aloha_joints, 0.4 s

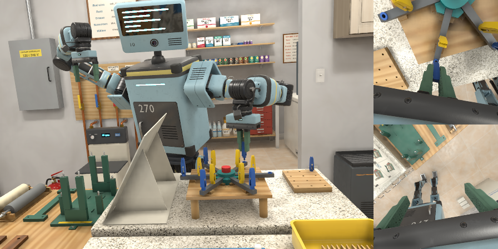R joints 143 43 -90 109 -51 106 -108, 326 -191 1317, 0 0 -100, 0 -100 0, 110. L joints -37 78 56 117 86 -100 12, 293 524 1045, 0 1 -100, -9 -100 -1, 11. Torso joints 504. Base. Camera 1292 885 1336, -85 -50 -18, -50 86 -6
[-0.649, 1.360, 0.971, 2.040, 1.493, -1.741, 0.210, 0.10, 2.493, 0.753, -1.566, 1.903, -0.886, 1.853, -1.892, 1.00, 0.504, 0.000, 0.000, 0.000]

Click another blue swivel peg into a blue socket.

[-0.662, 1.361, 0.935, 2.036, 1.473, -1.696, 0.209, 0.00, 2.492, 0.751, -1.567, 1.900, -0.887, 1.853, -1.893, 1.00, 0.504, 0.000, 0.000, 0.000]
